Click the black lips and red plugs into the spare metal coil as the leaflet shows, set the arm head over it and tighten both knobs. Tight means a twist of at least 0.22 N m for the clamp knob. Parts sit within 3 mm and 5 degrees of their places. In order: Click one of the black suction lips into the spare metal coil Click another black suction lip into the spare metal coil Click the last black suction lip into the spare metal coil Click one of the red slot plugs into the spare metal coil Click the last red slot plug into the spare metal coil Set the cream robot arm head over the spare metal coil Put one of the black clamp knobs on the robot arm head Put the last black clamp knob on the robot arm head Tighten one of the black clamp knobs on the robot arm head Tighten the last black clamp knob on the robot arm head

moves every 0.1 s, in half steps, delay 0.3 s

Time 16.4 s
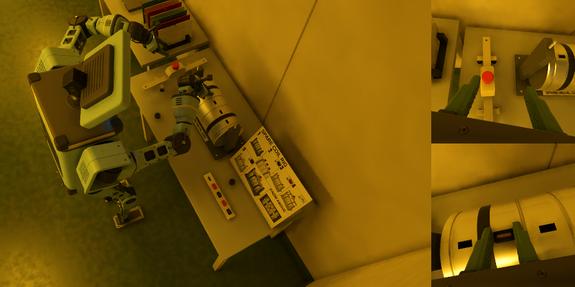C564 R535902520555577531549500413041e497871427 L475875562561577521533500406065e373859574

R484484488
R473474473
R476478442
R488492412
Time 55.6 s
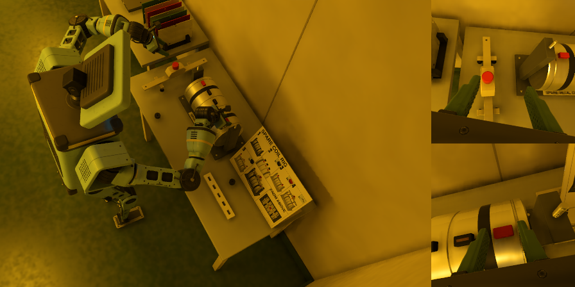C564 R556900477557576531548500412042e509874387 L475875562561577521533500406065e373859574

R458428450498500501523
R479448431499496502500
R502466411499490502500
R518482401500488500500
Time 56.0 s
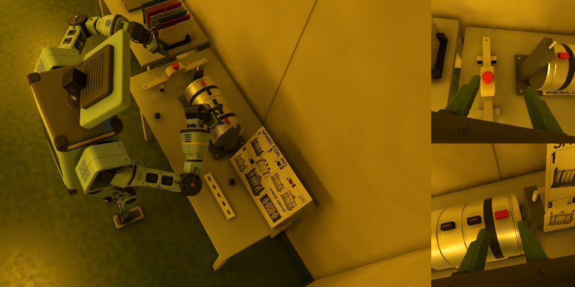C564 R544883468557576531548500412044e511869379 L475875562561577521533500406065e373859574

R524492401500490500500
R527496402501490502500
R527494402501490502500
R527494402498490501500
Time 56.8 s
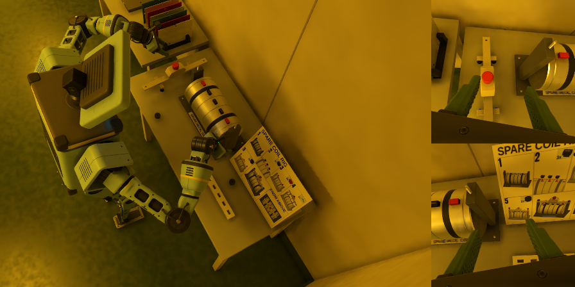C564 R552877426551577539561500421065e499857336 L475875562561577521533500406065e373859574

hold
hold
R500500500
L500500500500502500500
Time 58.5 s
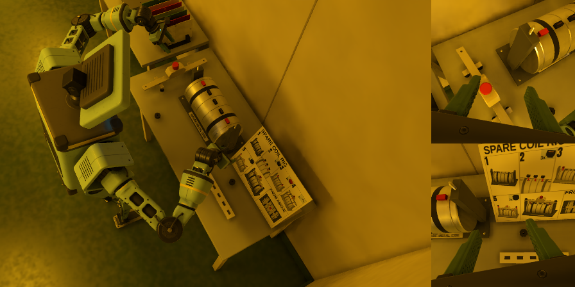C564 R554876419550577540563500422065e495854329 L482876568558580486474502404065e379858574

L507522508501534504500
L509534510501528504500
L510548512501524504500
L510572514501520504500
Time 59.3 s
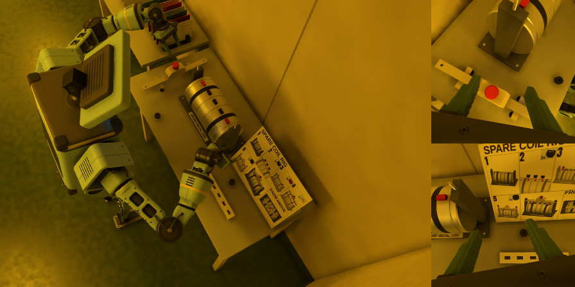C564 R554876419550577540563500422065e495854329 L487892572542583464434500425065e392864570

L501554502500506500500
L501526502
hold
L500500500
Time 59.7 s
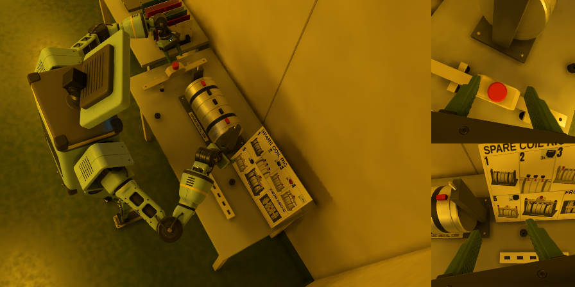C564 R554876419550577540563500422065e495854329 L488911574538584460428500431065e395869567

hold
L500504500
L501520502502502499500
L501538502
L501544502
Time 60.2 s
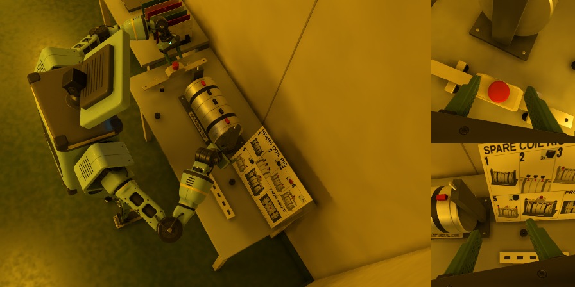C564 R554876419550577540563500422065e495854329 L488913574538584460428500431065e396869567

L501540502
L500536500
L499530498
L500516500
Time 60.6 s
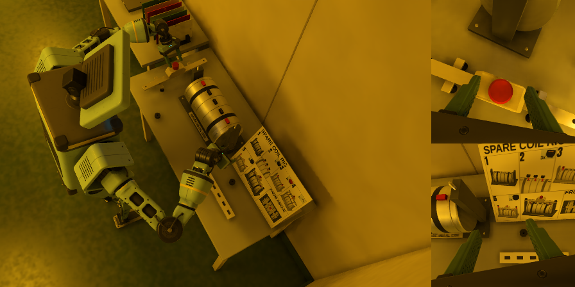C564 R554876419550577540563500422065e495854329 L488919574538584461427501432065e397872566

hold
hold
L500500500501500502460
L500500500501500502460
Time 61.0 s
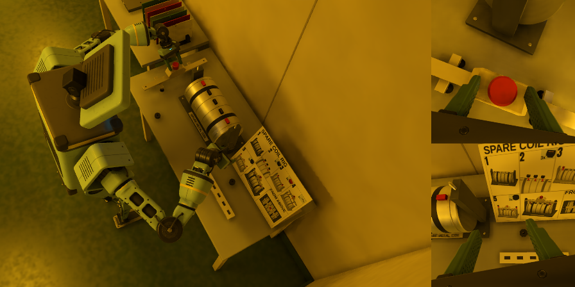C564 R554876419550577540563500422065e495854329 L488926574538584460427500432065e397874564

L500500500500500500460
L500500500500500500460
L500500500500500500490
L500500500500500500490
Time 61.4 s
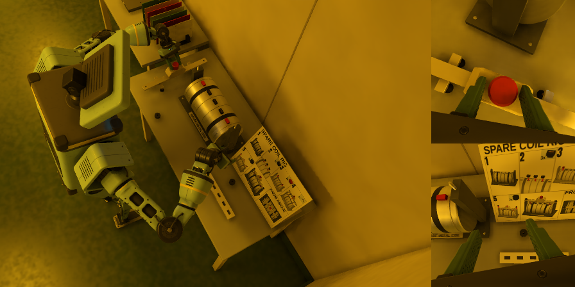C564 R554876419550577540563500422065e495854329 L488926574537584461427500432037e398874564

L500496500500500500490
L500480500
L500458500
L502436501
L501428502
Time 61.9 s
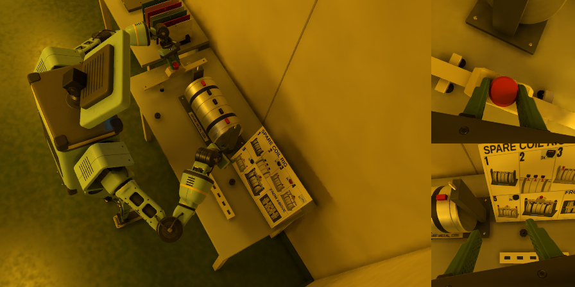C564 R554877419550577540563500422065e495854329 L488925574536584461427500432037e397873565

L500426500499494498500
L502420501499486498500
L501408502499482498500
L503398503499480498500
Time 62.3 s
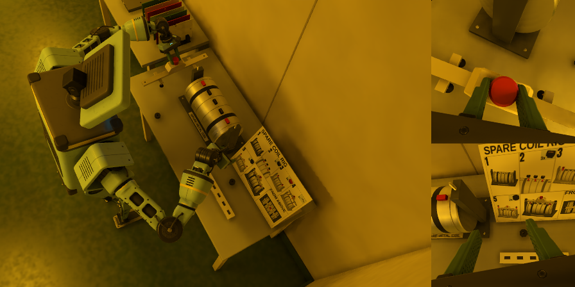C564 R554876419550577540563500422065e495853329 L488911574538584462429500430037e396868567

L503392503499478498500
L502394501500478500500
L506394498500478500500
L510394493499476498500
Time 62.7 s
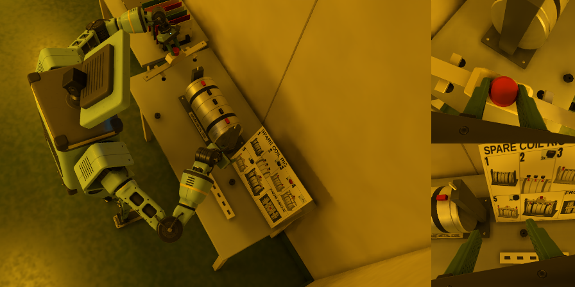C564 R554876419550577540563500422065e495853329 L489893575543584467439500421037e393863570

L518402482499474498500
L525410472499474498500
L530428462499472498500
L533446459499470498500
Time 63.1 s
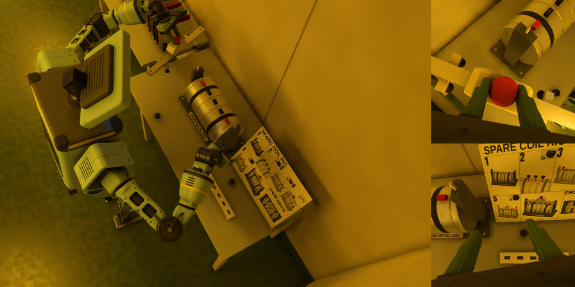C564 R554876419550577540563500422065e495854329 L491868573548584477457500410037e395852572

L540460452499468498500
L544466447499466498500
L548478439500466500500
L552482432500466500500
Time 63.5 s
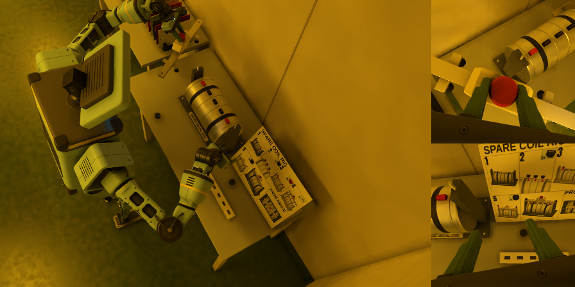C564 R554876419550577540563500422065e495854329 L498856564553584489480500402037e402847571

L553490427499468498500
L553494427499468498500
L553496427500468500500
L553496427500468500500
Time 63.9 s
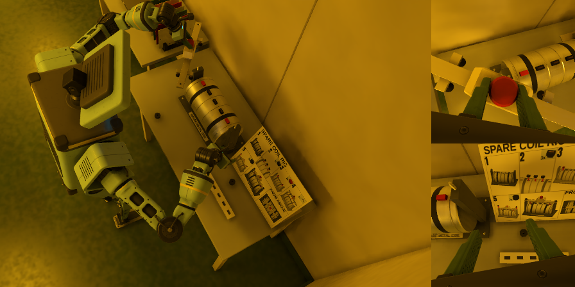C564 R554876419550577540563500422065e495854329 L510853550554584503506500400037e415844565

L553496427499468498500
L553496425499468498500
L553494425502468499500
L553496425502468499500
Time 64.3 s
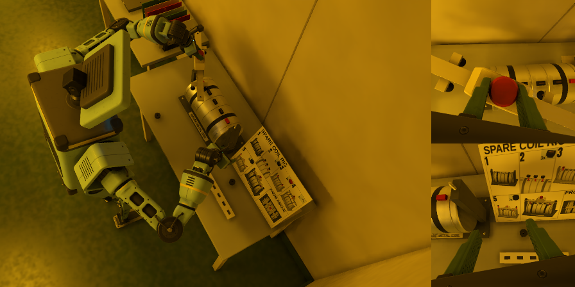C564 R554876419550577540563500422065e495854329 L522853535551584517532500405037e430841553

L551500426499468498500
L546508432500468500500
L539522442500476500500
L530538455500488500500
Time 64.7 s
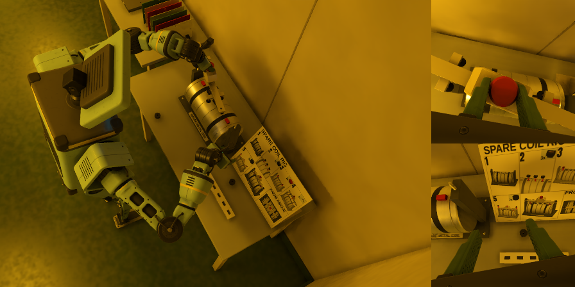C564 R554876419550577540563500422065e495854329 L534853519546584530555500416037e445836534

L519542473500496500500
L510534486
L503516495
hold
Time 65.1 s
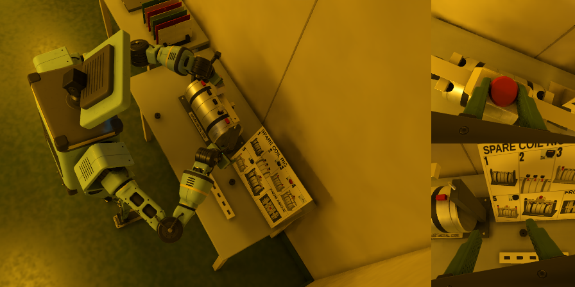C564 R555876419550577540563500422065e495854329 L542861508541584535565500424037e451836519

L498496499
hold
hold
L499500496
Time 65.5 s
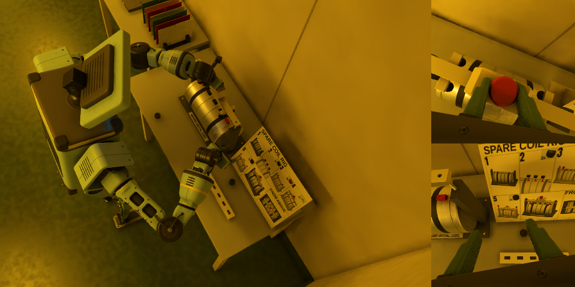C564 R554876419550577540563500422065e495853329 L542863508541584535564500424037e451837518

L500504494502498499500
L500506492
L498504494
L499502498
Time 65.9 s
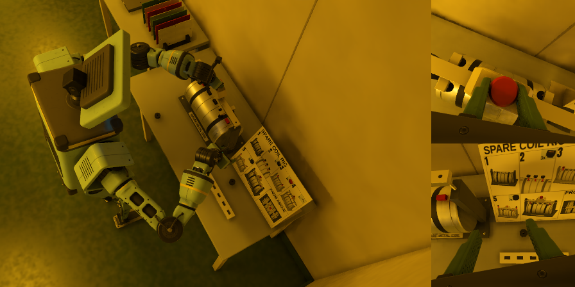C564 R554876419550577540563500422065e495854329 L542865507541584535565500424037e451838518

L500498500500498500500
hold
hold
L498496499
